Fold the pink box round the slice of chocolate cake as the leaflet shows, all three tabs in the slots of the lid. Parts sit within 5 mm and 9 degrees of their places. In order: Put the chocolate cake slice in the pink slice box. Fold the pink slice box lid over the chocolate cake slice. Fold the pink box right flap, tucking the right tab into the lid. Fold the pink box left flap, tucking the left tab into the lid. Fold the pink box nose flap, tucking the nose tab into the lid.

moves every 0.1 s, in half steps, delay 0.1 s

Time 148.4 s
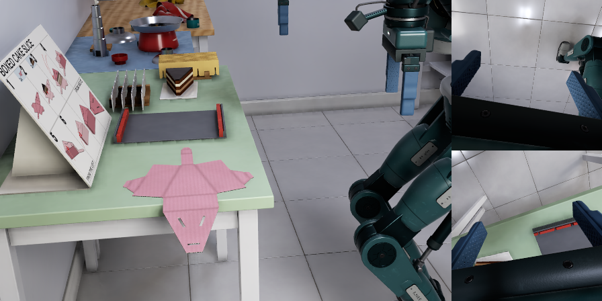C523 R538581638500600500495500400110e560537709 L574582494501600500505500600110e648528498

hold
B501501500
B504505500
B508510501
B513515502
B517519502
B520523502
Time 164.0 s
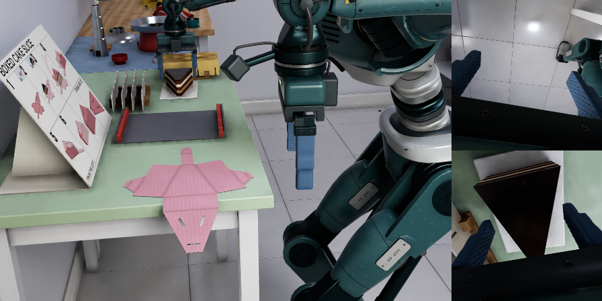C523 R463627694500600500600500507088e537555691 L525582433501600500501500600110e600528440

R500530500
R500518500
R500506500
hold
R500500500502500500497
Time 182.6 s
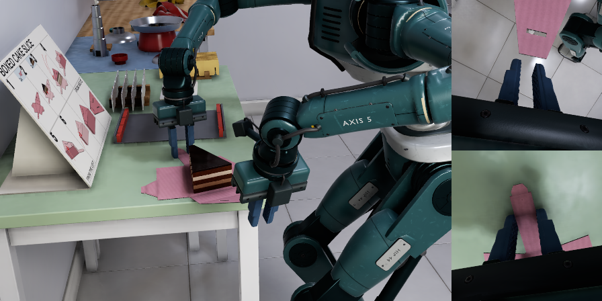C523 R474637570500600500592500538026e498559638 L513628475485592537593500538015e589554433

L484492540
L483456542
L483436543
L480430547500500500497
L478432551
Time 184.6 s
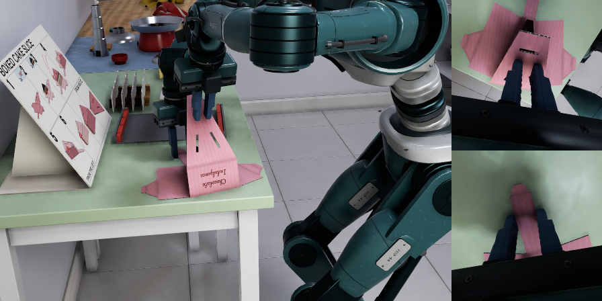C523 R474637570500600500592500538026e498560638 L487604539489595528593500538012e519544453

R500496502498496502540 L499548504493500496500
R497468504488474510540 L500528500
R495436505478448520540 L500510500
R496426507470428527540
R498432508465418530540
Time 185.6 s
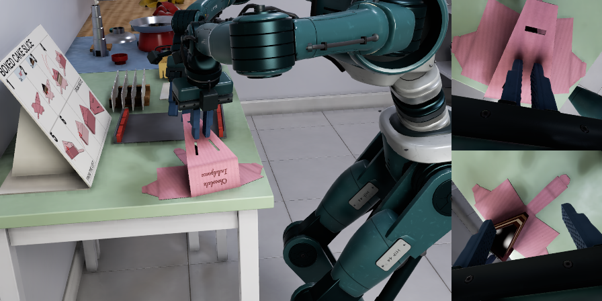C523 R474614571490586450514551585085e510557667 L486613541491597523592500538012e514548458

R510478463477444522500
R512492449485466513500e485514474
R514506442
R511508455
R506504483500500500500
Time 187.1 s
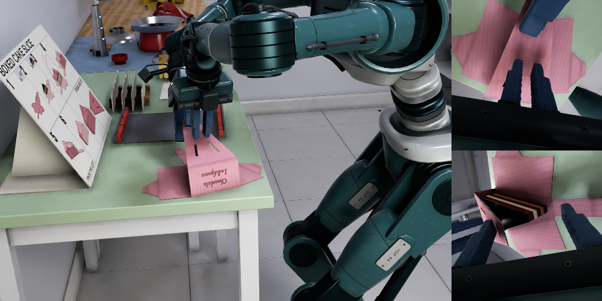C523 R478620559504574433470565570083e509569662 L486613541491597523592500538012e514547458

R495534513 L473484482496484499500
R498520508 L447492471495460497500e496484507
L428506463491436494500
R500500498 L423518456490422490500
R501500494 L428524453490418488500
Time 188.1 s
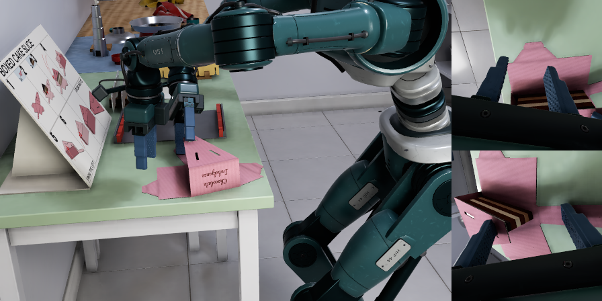C523 R477627559504574433470565570083e510573661 L459622525496600501511499599046e507549468

R501500496 L491522506500478498500
hold
hold
R500500500 L503522507
R502500498 L504544509
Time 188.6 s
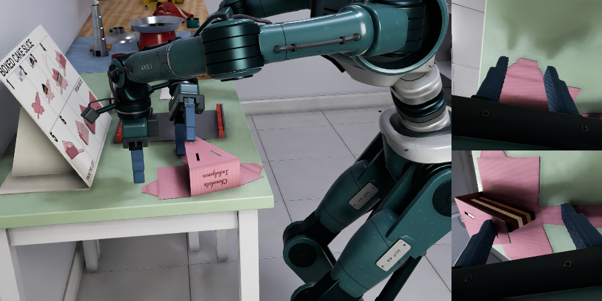C523 R478627559504574433470565570083e509573661 L456629527500600500486500599046e504553474

R500504498 L503542507
R500508498 L500524502
R500510500 L500510500
R500514500
hold
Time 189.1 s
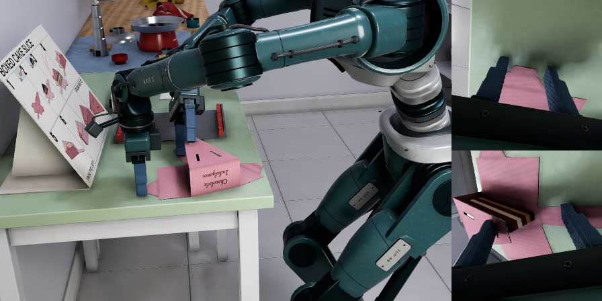C523 R478628558504574433470564570083e509573661 L456636528500600500486500599046e503557475

L500502500500500500497
hold
hold
L498500500500500500497
hold
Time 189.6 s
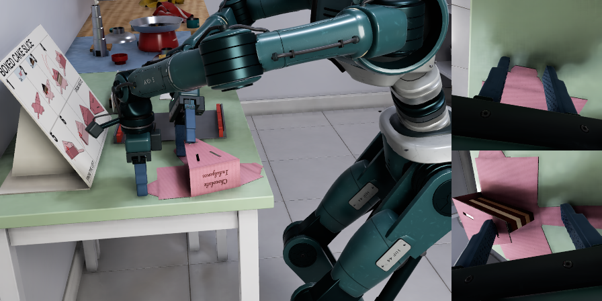C523 R478628558504575434470564570082e509573661 L456637528500600500486500599043e503557475

L500500502500500500497
hold
L500500500500500500497
hold
L500500502500500498497
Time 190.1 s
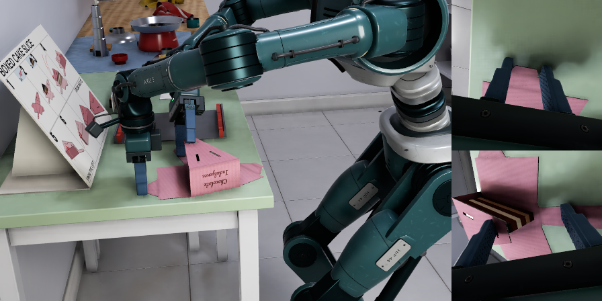C523 R478628558504575434470564571082e509573661 L456636528499600500486500599034e503557475

hold
hold
L499502504502502500497
hold
L500500502500500500500
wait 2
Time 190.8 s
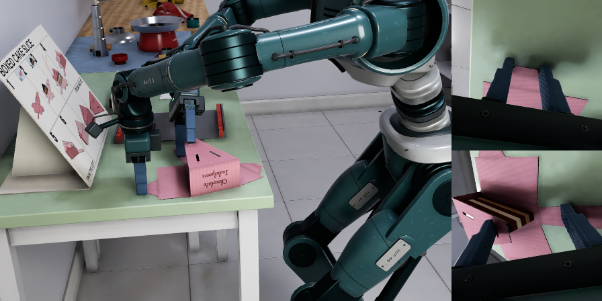C523 R478628558504575434470564571082e509573661 L456636528500600500487500599033e503557475

R502514500 L500492502501500506500e501486496
R502516500 L499482504500500512500
L503474505498500518500
L504470499498500522497
L506468499497500526500
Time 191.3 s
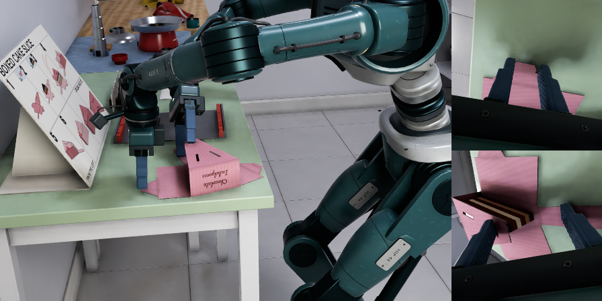C523 R478628558503575433470564570082e509573661 L456633529491600498487500599030e504553473

L508466500496500528497
L508478502498500518500
L504492501501500506497
hold
L498502500500500500497
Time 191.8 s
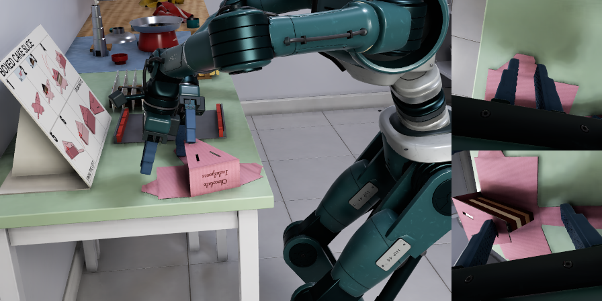C523 R478628558503575434470564571082e509573661 L458626529473596496487500599021e507549468

hold
L498502500500500500497
hold
R498502500500500500500 L500502500500500500497
hold
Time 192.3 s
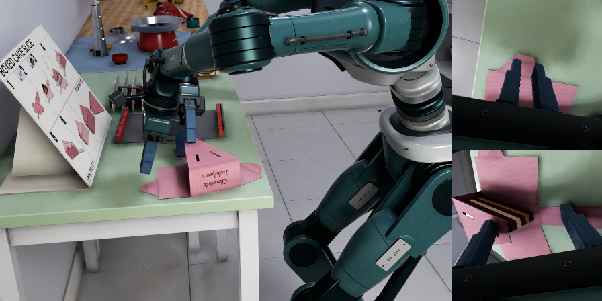C523 R478628558503575434470564571082e509573661 L458626529473596497486500599015e507549468

L500500500500500500497
hold
L498500500500500500497
hold
L498502500501500494540
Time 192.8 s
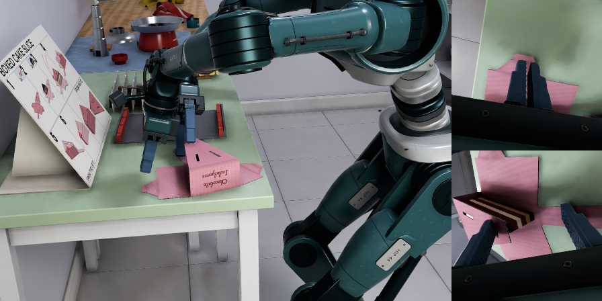C523 R477628558503575434469564571083e509573661 L458626528472596497486500599001e507549468

L491512496502500468540
L483518494505500446540
L488512500504500460534
L498504502503500486500
R500502500
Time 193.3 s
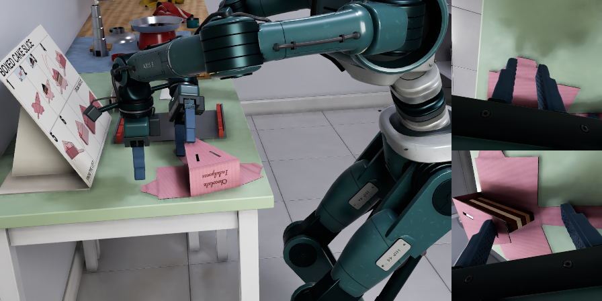C523 R477628558503575434470564571083e509573661 L456629528500600500487500599030e504552474

L498500500500500500500
hold
hold
hold
R500508500 L500524500
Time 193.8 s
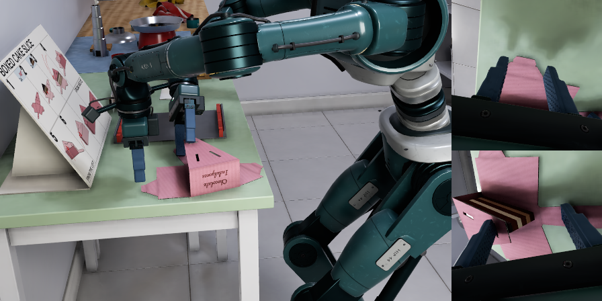C523 R477628558503575434469564571083e509573661 L456629528500600500487500599046e503553475

R500512500 L498546500
R500514500 L498544500
R500516500 L500526500
L500512500
R500516500
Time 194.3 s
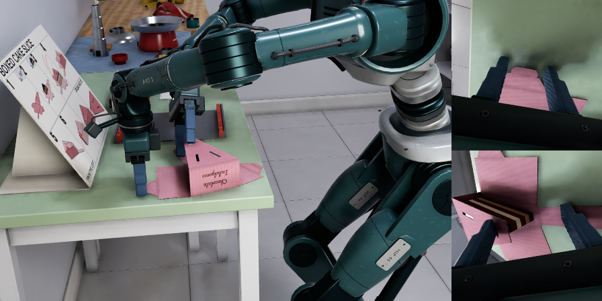C523 R477628558503575434469564571082e509573660 L456637528501600500487500599046e503557476

hold
L498502500500500500497
hold
L498502500500500500497
hold
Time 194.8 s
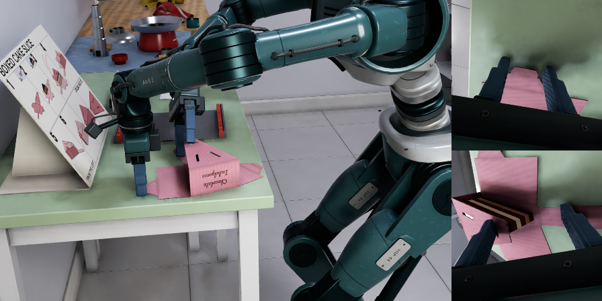C523 R477628558503575434469564571082e509573660 L456637528500600500487500599040e503557476

L498502500500500500497
hold
L498502500500500500497
hold
L500502502500500500497
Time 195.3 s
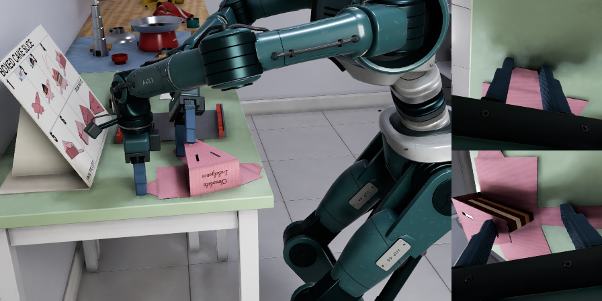C523 R477628558503575434469564571082e509573660 L456637528500600500487500599033e503557476

hold
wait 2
L500494502499500506500
L500484502500500512500
L502474502498500518500e508472481
L504470503498500522500
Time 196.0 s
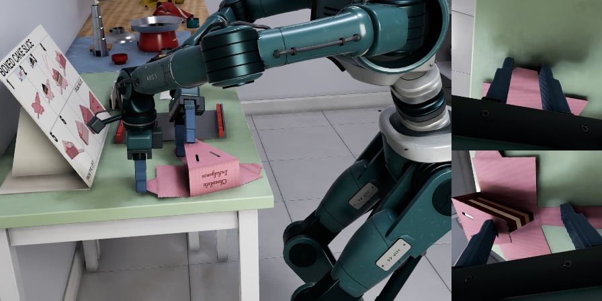C523 R477628558503575434469564571082e509573660 L456634528493600499487500599033e504556474

L507468504497500524500
L510466502497500526500
L514466503497500526500
L518468504498500528500
L522470504498500528500
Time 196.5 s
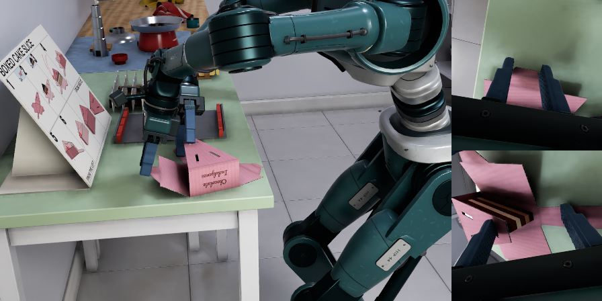C523 R477628558503575434469564571082e509573660 L458625528469595495486501599033e507548469

L522472504497500526500
L513484505499502516500e505488495
L504496503
L500500502
L500502502500500498500
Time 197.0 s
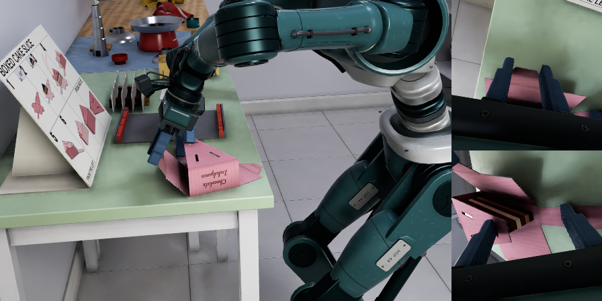C523 R477628558503575434469564571082e509573661 L462620529453588494487500599033e509545466

hold
L498502502500500498509
hold
hold
hold
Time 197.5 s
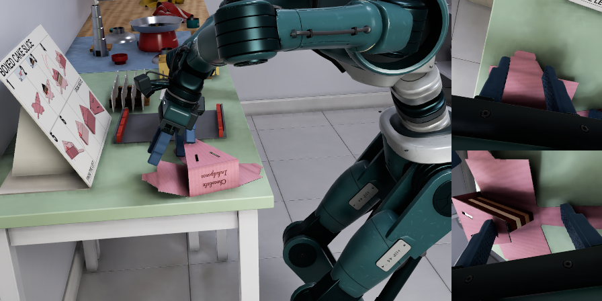C523 R477628558503575434469564571082e509573661 L462620529454588494487500599042e509545466

L498502500500500498497
L488504498501500486500
L476504495502500472497
L472504496505500466500
L474508499505500466497
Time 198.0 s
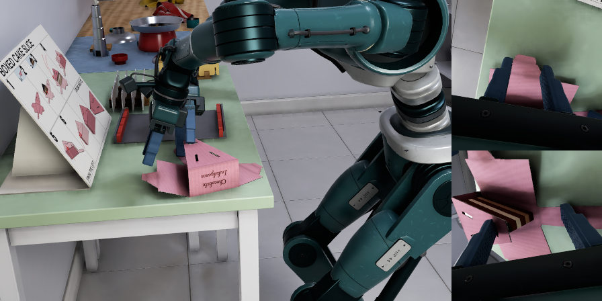C523 R477628558503575434469564571082e509573661 L459620528466594495487501599036e508545467

L478512498503500466500
L480516496503500466497
L482518498505500466500
L482522498505500466497e480520539
L486536497502500468500
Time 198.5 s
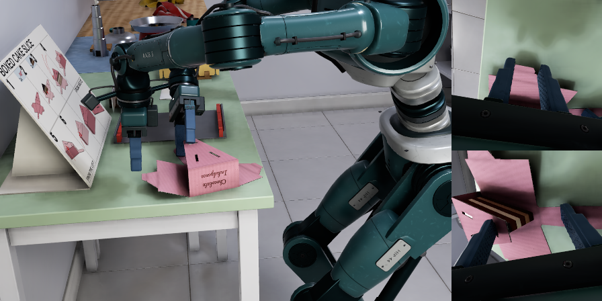C523 R477628558503575434469564571082e509573661 L454624528498600500487500599027e504549474

L492548498502500470497
L504548501504500472500
L512534502503500476497
L518498502502500482500
L524464503501500486497
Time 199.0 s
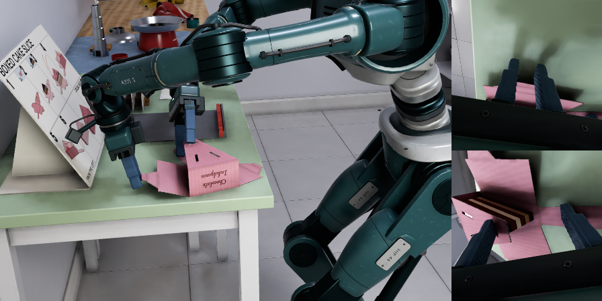C523 R477628558503575434469564571082e509573660 L455633528525597503488500599021e500558485

L528450504502500490500
L534452503501500494497
L540458504e511468466
L546466505500500502497e515466464
L552474506499498504500
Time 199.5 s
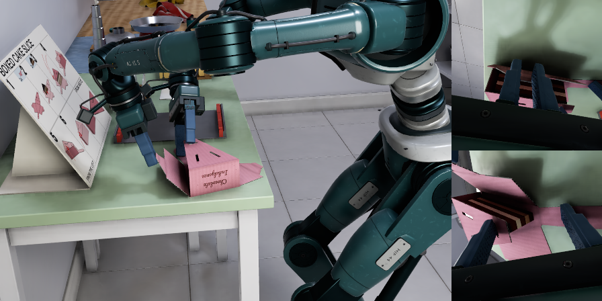C523 R477628558503575434469564571082e509572660 L464621529530595504488500599012e501553479

L554482507500498502497
L552488506500500500500
L548496506500500502497
L538504506499500506500
L528510504500500510500
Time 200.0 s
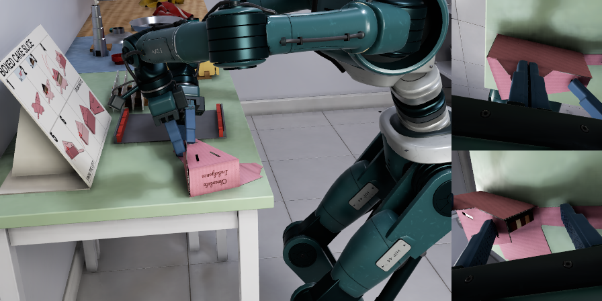C523 R477628558503575434469564571082e509573661 L478617531526597503487500599001e506548471

L518516502499500516500
L510514502499502514500
L486494499501500496500
L464474495501500476500
L450470494503500466500
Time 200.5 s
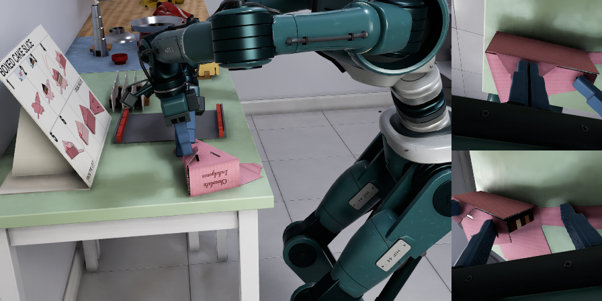C523 R477628558503575434469564571082e509573661 L479617531521598503487500599001e507547468

L448480494504500462500
L448492494504500462500e467518571
L452500494505500466500
L468502498502500480500
hold
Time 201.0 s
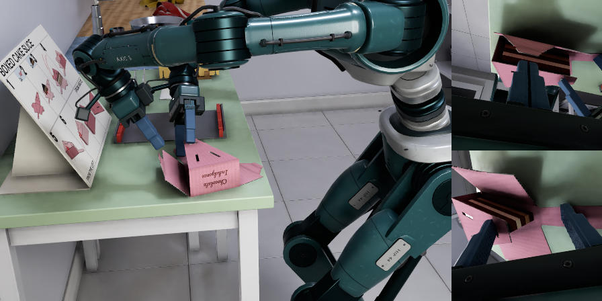C523 R477628558503575434469564571082e509573660 L467613530552585507488500599001e500552484

hold
L498502498500500500500
hold
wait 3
L496502499
hold
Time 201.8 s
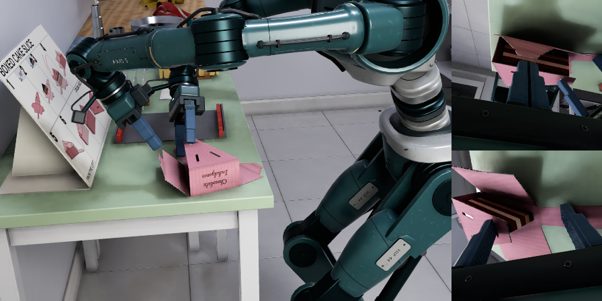C523 R477628558503575434469564571082e509573660 L466614530553585507488500599001e499553487

hold
hold
L498516502
L498532502
L504534503
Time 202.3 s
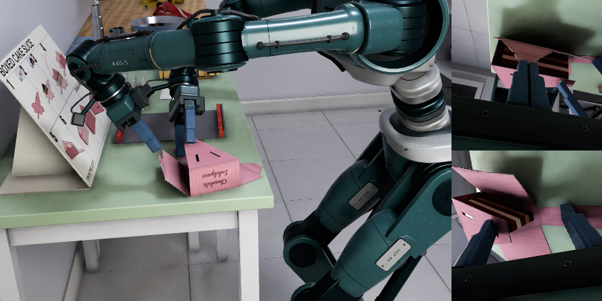C523 R477628558503575434469564571082e509573660 L466616530553585507488500599001e499554487

L510530502500498502500
L506536501498500510500
L496542499498500520500
L490538498498500528500
L488532498497500534500e511486466
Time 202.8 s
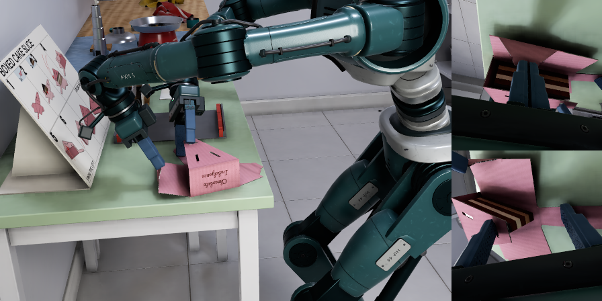C523 R477628558503575434469564571082e509573660 L466625530544590506487500599001e500557484

L484528499496500538497e510478469
L482526498496500538500e512486470
L484526497496500538500e512492472
L484522497495500536500
L488518500497500526500
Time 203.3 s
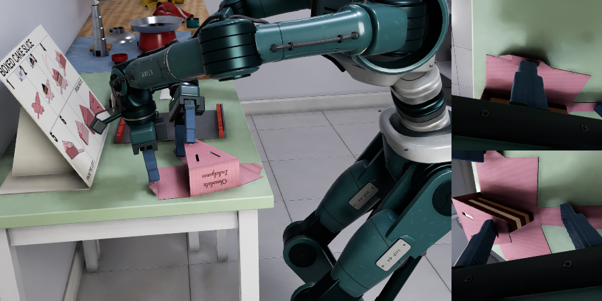C523 R477628558503575434469564571082e509573660 L462632529510599501487500599000e503553476

L492516500499500514500
L494516499
L496516499
L496510499
L498502500500504500500
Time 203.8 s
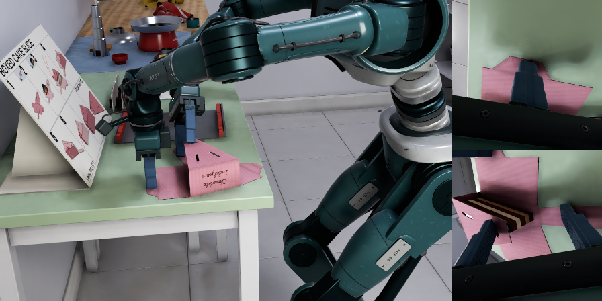C523 R477628558503575434469564571082e509573660 L461636529500600500487500599000e504554474

L498480500500518500500
L498458500500536500500
L498454500500562500500e503472495
L500466500498582500524
L498472500498592500500
